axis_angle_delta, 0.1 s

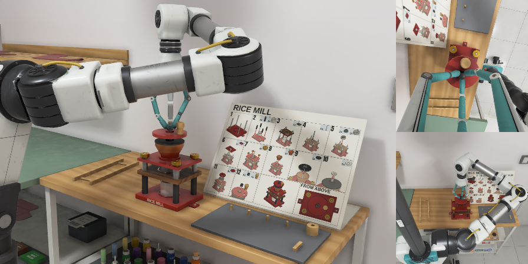R 425 -235 223, 0 -1 -100, -91 41 0, 13, tips 0 -12 199, 11 6 199, -12 7 199. Base. Camera -531 -906 471, 83 50 -22, 52 -85 2

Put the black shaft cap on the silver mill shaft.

position: 0.0 0.0 -0.1; gripper: 0.0; thumb: 0.0 0.1 0.0; index: 0.0 0.0 0.1; middle: 0.0 0.0 0.1
